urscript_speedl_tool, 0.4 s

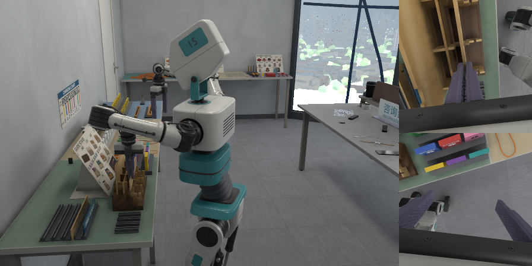R -231 541 2041, 0 100 0, 34 0 94, 128. L -326 720 1572, 0 100 2, 100 0 8, 4. Base. Camera 864, 0 31 95, 100 0 0

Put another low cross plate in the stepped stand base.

speedl(in_tool([0.000, 0.000, 0.000, 0.00, 0.00, 0.00]), a=5) # right
rq_move(0) # right
speedl(in_tool([-0.001, 0.000, 0.026, 0.00, 0.00, 0.00]), a=5) # left
rq_move(255) # left
set_base([0.000, 0.000, 0.000])
